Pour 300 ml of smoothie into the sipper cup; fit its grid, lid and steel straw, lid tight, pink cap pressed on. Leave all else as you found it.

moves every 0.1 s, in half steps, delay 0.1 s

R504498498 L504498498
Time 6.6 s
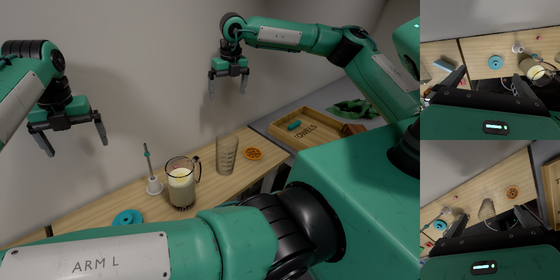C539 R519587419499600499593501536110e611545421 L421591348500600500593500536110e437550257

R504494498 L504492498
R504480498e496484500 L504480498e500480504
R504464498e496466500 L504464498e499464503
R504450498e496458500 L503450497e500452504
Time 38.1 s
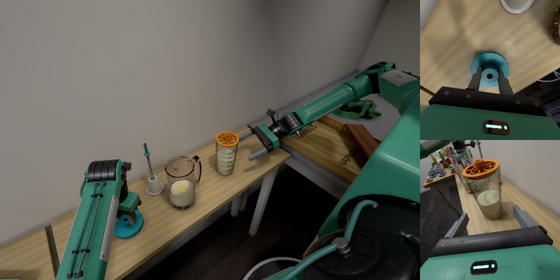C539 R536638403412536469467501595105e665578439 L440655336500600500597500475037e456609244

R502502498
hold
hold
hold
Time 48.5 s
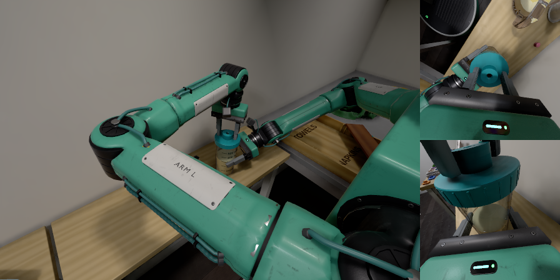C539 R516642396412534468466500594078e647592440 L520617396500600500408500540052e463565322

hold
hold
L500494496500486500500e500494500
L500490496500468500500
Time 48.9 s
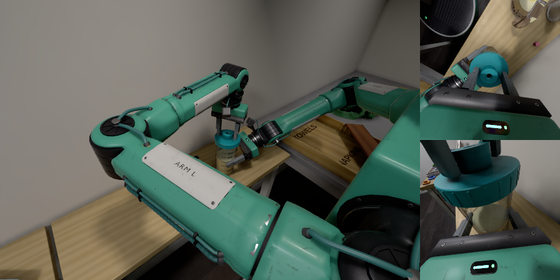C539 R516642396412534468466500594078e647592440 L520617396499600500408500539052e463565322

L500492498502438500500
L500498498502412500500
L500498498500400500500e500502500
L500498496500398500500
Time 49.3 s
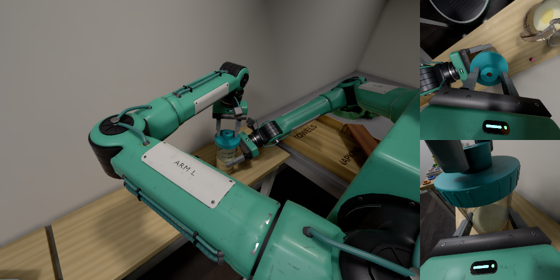C539 R516642396412534468466500594078e647592440 L520616396500600500401500487052e463564322

L500498496500398500500e500500500
L500500496502396500500
L500498498502396500500
L500498498500398500500e502498504
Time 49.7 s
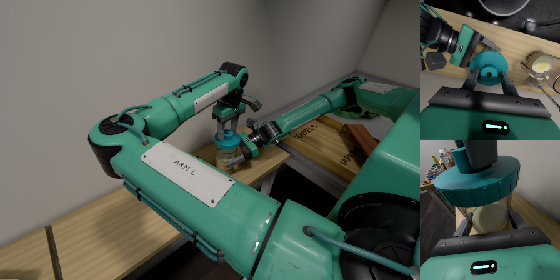C539 R516642396412534468466500594078e647592440 L520616396500600500439500421052e463565322

L500498498500398500500
L500498498500396500500
L500498496500396500500
L500498496500396500500e500500500
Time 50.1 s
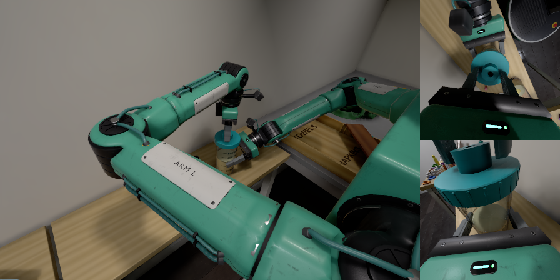C539 R516642396412534468466500594078e647592440 L520616396500600500512500401052e463565322

L502498498502396500500
L500498498500398500500
L500500496500398500500
L500500496500398500500e500500500
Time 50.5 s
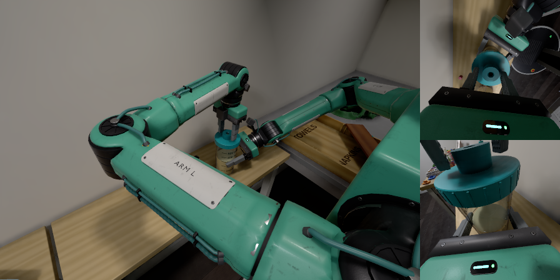C539 R516642396412534468466500594078e647592440 L520616396500600500579500438052e463565322

L500498498500396500500
L500498498502398500500
L502498496502398500500e500502500
L502498496500402500500
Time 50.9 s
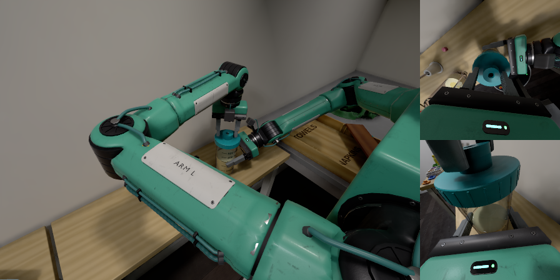C539 R516642396412534468466500594078e647592440 L520616396500600500599500511052e463565322

L500502498500430500500
L500506498500462500500
L500502496500484500500
hold
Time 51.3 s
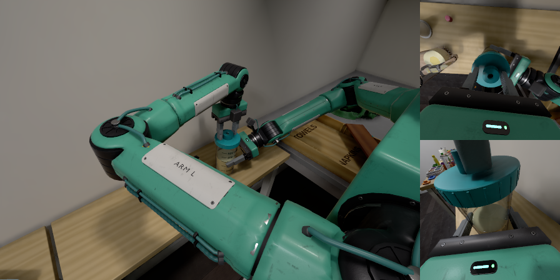C539 R516642396412534468466500594078e647592440 L520617396500600500584501554052e463566322

L500498498
L500498498500502500475
hold
hold
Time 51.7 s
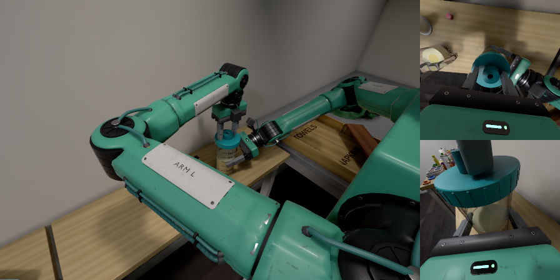C539 R516642396412534468466500594078e647592440 L520617396500600500584500554036e463566322

hold
L500500496500504500500
L500500496500524500500
L500500496500550500500
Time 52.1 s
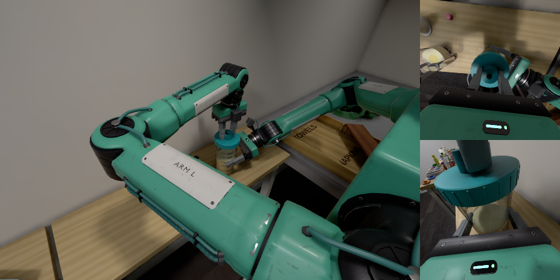C539 R516642396412534468466500594078e647592440 L520617396500600500586500551036e463566322

L500500496500578500500e500498500
L500500496500598500500
L500500496498606500500
L498500496498606500500e500500500
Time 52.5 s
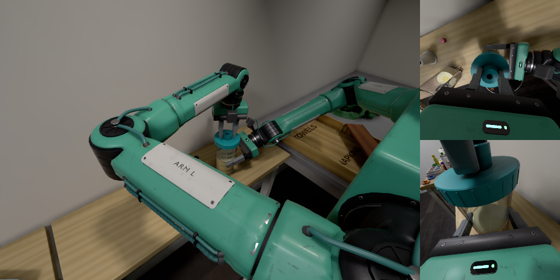C539 R516642396412534468466500594078e647592440 L520617396500600501600500501036e463566322

L498500496498608500500
L498500496498608500500
L498500496498610502500e502494504
L498500494498608502500
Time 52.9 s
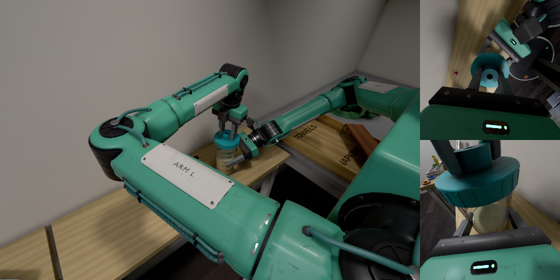C539 R515642396412534468466501594078e647592440 L520617396501600501563500422036e463565321

L498500494498606502500
L496500496498606502500
L496500496498610504500e504494506
L496500496498608504500
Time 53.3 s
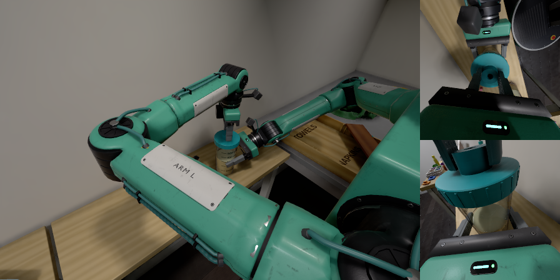C539 R516642396412534468466501594078e647592440 L520617396501600501487501401036e463565321

L496500496498606504500
L496500496498604504500
L496500496498592504500e504496506
L496500498498580504500
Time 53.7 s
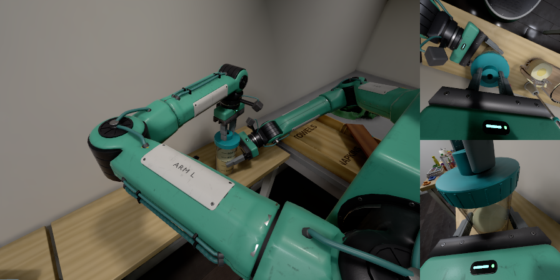C539 R516642396412534468466501594078e647592440 L520617396502600501421502439036e463565321

L496500498500564504500
L496500498500552504500
L498500496498542504500
L500500496498534504500
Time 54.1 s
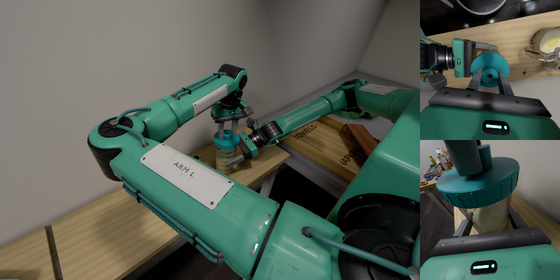C539 R516642397411535471469500595077e649596438 L520618396501600500403501476037e463565322

L500500496500524502500
hold
hold
hold
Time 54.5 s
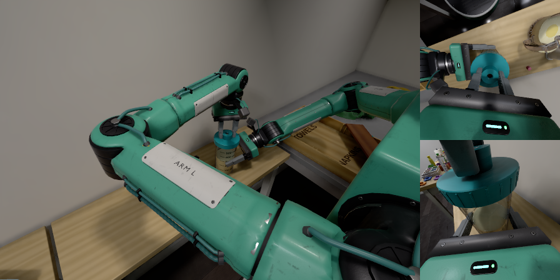C539 R516642397411535471469500595077e650596438 L520618396500600500401500484037e463565322

R501498490500490502528 L500498496500510500515
hold
hold
R498498492500494500500
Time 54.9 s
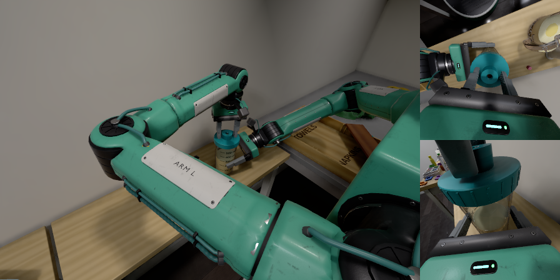C539 R516642396411534469467500594105e648594439 L520618396500600500401500487052e463565322

hold
R500498496
R510498499 L500490496
R524496505 L500474496e500482502
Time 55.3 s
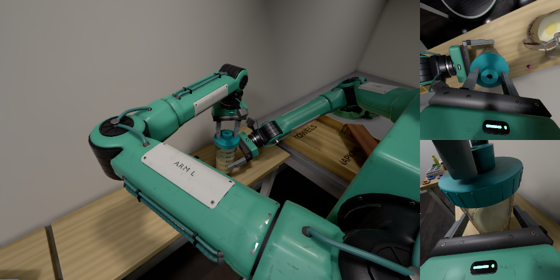C539 R516642396412534468465500594105e648592440 L520617396500600500401500489052e463565322

R545494514 L498462496500496500500
R565494521 L492456494500492500500
R571486520500502496500 L477464489500484500500
R561470511501504490500 L459478482500474500500
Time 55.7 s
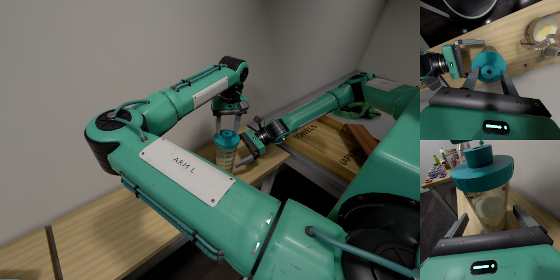C539 R527641400412534468466500594105e659584440 L518610395500600500401500485052e462560320

R542448498503508482500 L449488477500466500493
R525426485503512474500 L445490477500464500500
R517416477502516468500 L447492477500464500500
R515414475504516466500 L449492479500466500500
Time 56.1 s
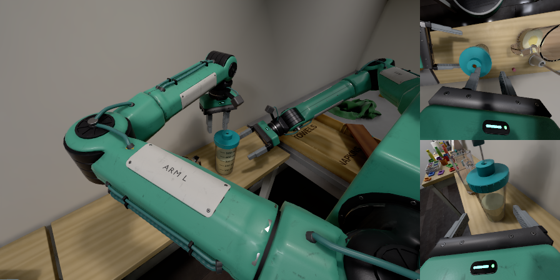C539 R536628399416548475473504596105e664568441 L507607391500600500408500460045e457560312

R511418475504514468500e466400506 L449492479500466500500e480492465
R501426480502514470500 L447492479500464502500
R487440483503512472460 L447492477500464502500
R471452485503512474460 L447490479500464500500
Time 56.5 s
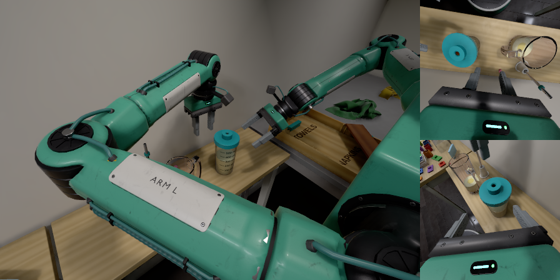C539 R537612395427567485486507599105e656548442 L496606387500600500422500437045e453558304

R456464492503510476460 L447490479502464500500
R442478495503508480467 L447492479502464500500
R426490500503508484500 L447492477500464500500
R414504502501508486500e389474490 L449492477500464500500
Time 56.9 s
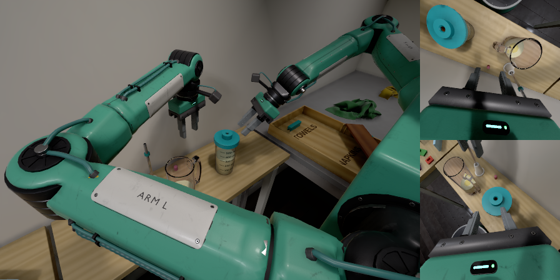C539 R526605393439579491494507600045e635538441 L484604383500600500443500418045e449558295

R406512505501506486500 L449492479500464500500
R402516507501506488500 L449490479500464500500e493490474
R402522507501506488500 L449490479500464500500
R408526507501506488500 L451490479500466502500
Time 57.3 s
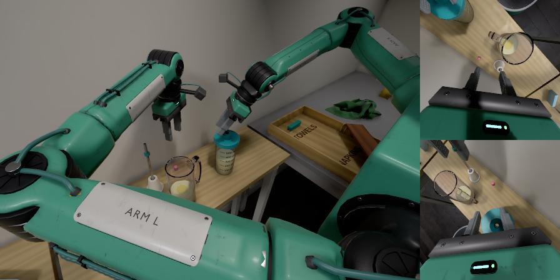C539 R508608395447584494499507600045e617535438 L474603379500600500464500407045e447557290

R412532507503506488500 L451492479500466500500
R422542506503508488500 L449492481500464500500
R428552504501508486500 L451492481500466500500
R436558503501508484500 L457492482500470500500
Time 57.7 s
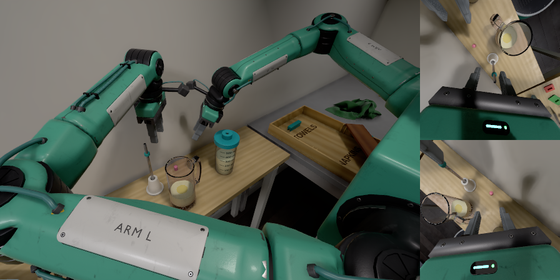C539 R486617397457590498506505600045e590542429 L460601374500600500494500400045e446557281

R444566501503508484500e418540456 L467492486500474500500
R452574498503510484500 L477494489498482502500
R462578498503510484500 L488496495498490502500
R472578499503508484500 L498496498500496500500
